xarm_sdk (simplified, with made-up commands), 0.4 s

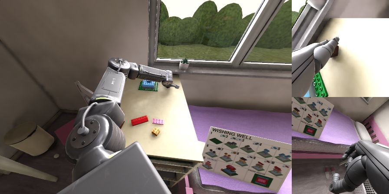R 420 -469 887, 0 0 -100, 99 14 0, 22, tips 14 15 90, 13 63 92, 5 37 62, -8 34 55, -18 33 50. L 583 476 824, -4 9 -99, -85 -53 -1, 25, tips 46 -87 63, 23 -121 81, 3 -129 84, -14 -121 82, -33 -103 72. Base. Head 55 41. Camera 101 68 1299, 43 62 -66, 82 -57 0
right.set_servo_cartesian([420.0, -469.0, 886.8, -179.9, 0.1, 98.1])
right.set_gripper_position(231)
right.move_thumb(14.1, 15.5, 90.3)
right.move_index(13.4, 63.5, 91.6)
right.move_middle(5.3, 36.5, 61.9)
right.move_ring(-8.3, 33.7, 55.5)
right.move_little(-18.2, 32.7, 49.7)
left.set_servo_cartesian([582.5, 475.5, 824.1, -179.2, 5.8, -58.1])
left.set_gripper_position(269)
left.move_thumb(46.2, -87.0, 62.8)
left.move_index(23.0, -120.8, 81.0)
left.move_middle(3.5, -129.4, 84.4)
left.move_ring(-14.4, -121.3, 82.0)
left.move_little(-33.1, -103.0, 72.0)
base.move(0.0, 0.0, 0.0)
head.move(54.9, 41.2)

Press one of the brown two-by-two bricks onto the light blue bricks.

right.set_servo_cartesian([420.3, -468.8, 886.7, -179.9, 0.1, 98.1])
right.set_gripper_position(234)
right.move_thumb(14.0, 15.4, 90.3)
right.move_index(13.1, 63.5, 91.5)
right.move_middle(5.4, 36.7, 61.4)
right.move_ring(-8.4, 33.7, 55.0)
right.move_little(-18.0, 32.7, 49.4)
left.set_servo_cartesian([540.3, 426.1, 823.1, -180.1, 5.9, -58.2])
left.set_gripper_position(249)
left.move_thumb(46.3, -87.0, 62.8)
left.move_index(23.1, -120.8, 81.0)
left.move_middle(4.5, -125.4, 89.4)
left.move_ring(-14.5, -121.4, 82.2)
